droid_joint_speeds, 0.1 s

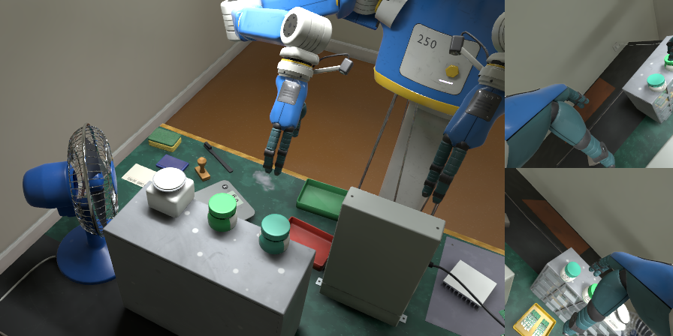R joints 62 53 -40 110 -122 86 -134, 598 -121 155, 0 0 -100, 97 25 0, 96, tips 15 -12 123, 21 106 124, 4 106 125. L joints 73 56 -35 107 64 -101 54, 591 159 264, 0 0 -100, -100 0 0, 96, tips 15 12 123, 21 -106 124, 4 -106 125. Torso joints 746. Camera 1200 211 753, -60 -40 -69, -59 80 4

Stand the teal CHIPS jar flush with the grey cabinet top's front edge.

done
